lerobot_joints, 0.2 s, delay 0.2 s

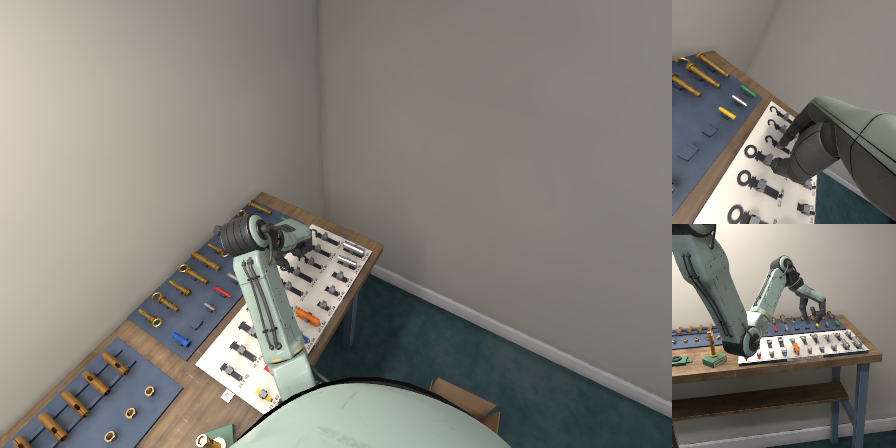R joints -40 16 112 -31 -104 42, 538 267 97, -1 0 -100, 96 -27 -1, 12, tips 19 35 149, 21 78 150, 8 53 89, -13 48 80. Torso joints 663. Base. Camera 105 21 790, 63 18 -76, 27 -96 0
{"j1.pos": -40.0, "j2.pos": 15.8, "j3.pos": 112.4, "j4.pos": -30.8, "j5.pos": -103.7, "j6.pos": 41.8, "grip.pos": 10, "thumb_x.pos": 19.1, "thumb_y.pos": 34.6, "thumb_z.pos": 148.5, "index_x.pos": 20.8, "index_y.pos": 77.8, "index_z.pos": 149.8, "middle_x.pos": 8.2, "middle_y.pos": 52.9, "middle_z.pos": 89.4, "ring_x.pos": -13.4, "ring_y.pos": 48.0, "ring_z.pos": 80.0, "t1.pos": 662.5, "forward.pos": 0.0, "left.pos": 0.0, "turn_left.pos": 0.0}

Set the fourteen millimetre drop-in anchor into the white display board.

{"j1.pos": -52.3, "j2.pos": 18.4, "j3.pos": 105.6, "j4.pos": -35.1, "j5.pos": -102.1, "j6.pos": 55.6, "grip.pos": 10, "thumb_x.pos": 19.1, "thumb_y.pos": 35.0, "thumb_z.pos": 148.3, "index_x.pos": 20.7, "index_y.pos": 78.1, "index_z.pos": 149.8, "middle_x.pos": 8.2, "middle_y.pos": 52.9, "middle_z.pos": 89.5, "ring_x.pos": -13.4, "ring_y.pos": 48.0, "ring_z.pos": 80.1, "t1.pos": 662.5, "forward.pos": 0.0, "left.pos": 0.0, "turn_left.pos": 0.0}
